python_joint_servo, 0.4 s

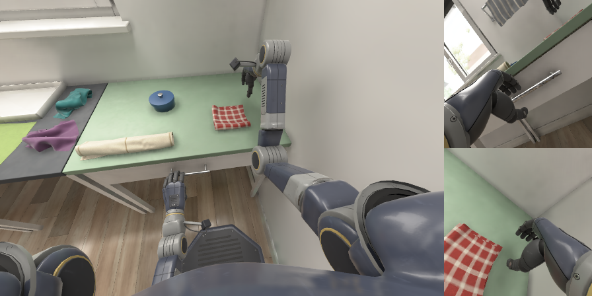R joints -3 58 7 78 -4 -90 -4, 663 -203 927, 14 0 -99, 99 0 14, 60, tips 15 9 124, 21 84 125, 4 84 125, -13 84 122, -27 87 109. L joints 19 -48 -22 110 -6 19 -11, 369 114 718, 74 0 -67, -67 0 -74, 44, tips 15 -17 124, 21 -76 125, 4 -76 125, -13 -77 122, -27 -79 110. Torso joints 447. Base. Head -9 54. Camera 104 -11 1298, 57 -9 -81, -15 -99 0
right.servo_j([-0.055, 1.011, 0.116, 1.353, -0.063, -1.569, -0.074])
right.gripper.move(0.060)
right.move_thumb(0.015, 0.009, 0.124)
right.move_index(0.021, 0.084, 0.125)
right.move_middle(0.004, 0.084, 0.125)
right.move_ring(-0.013, 0.084, 0.122)
right.move_little(-0.027, 0.087, 0.109)
left.servo_j([0.328, -0.829, -0.384, 1.923, -0.102, 0.339, -0.184])
left.gripper.move(0.044)
left.move_thumb(0.015, -0.017, 0.124)
left.move_index(0.021, -0.076, 0.125)
left.move_middle(0.004, -0.076, 0.125)
left.move_ring(-0.013, -0.077, 0.122)
left.move_little(-0.027, -0.079, 0.110)
torso.move(0.447)
base.move(0.000, 0.000, 0.000)
head.move(-0.149, 0.950)

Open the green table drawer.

right.servo_j([-0.056, 1.010, 0.116, 1.353, -0.063, -1.568, -0.074])
right.move_index(0.021, 0.085, 0.125)
left.servo_j([0.317, -0.794, -0.410, 1.904, 0.012, 0.327, -0.296])
left.gripper.move(0.042)
left.move_thumb(0.015, -0.019, 0.124)
left.move_index(0.021, -0.075, 0.125)
left.move_ring(-0.013, -0.076, 0.122)
head.move(-0.149, 0.949)
